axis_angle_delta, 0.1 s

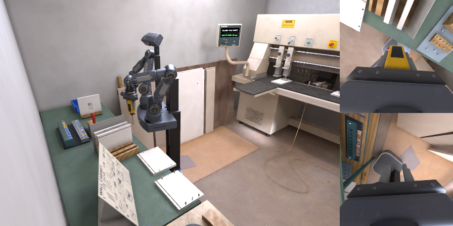R 151 -417 157, 0 0 -100, -71 -71 0, 34. L 263 266 287, 0 1 -100, 66 -75 -1, 42. Base. Camera 397 1768 946, -26 -86 -43, -96 29 -1

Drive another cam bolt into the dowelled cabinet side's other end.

right position: 0.0 0.0 0.0; rotation: 0.48 -0.87 -0.07 0.1
left position: 2.7 -5.1 -0.5; rotation: -0.16 0.02 0.99 4.6; gripper: 3.2
base: 0.0 0.0 0.0
